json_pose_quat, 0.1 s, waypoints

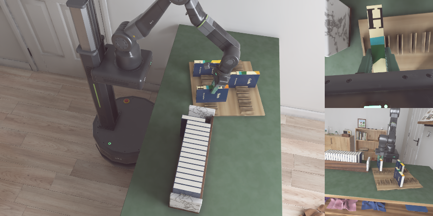R 555 -138 148, -23 -6 -97, -24 97 0, 24. Base. Camera 531 -1148 1281, -14 59 -80, 97 23 0
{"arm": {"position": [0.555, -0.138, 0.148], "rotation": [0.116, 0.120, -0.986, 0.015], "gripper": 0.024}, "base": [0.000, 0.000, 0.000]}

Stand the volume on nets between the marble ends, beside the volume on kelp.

{"arm": {"position": [0.525, -0.151, 0.176], "rotation": [0.051, 0.112, -0.992, 0.011], "gripper": 0.000}, "base": [0.000, 0.000, 0.001]}
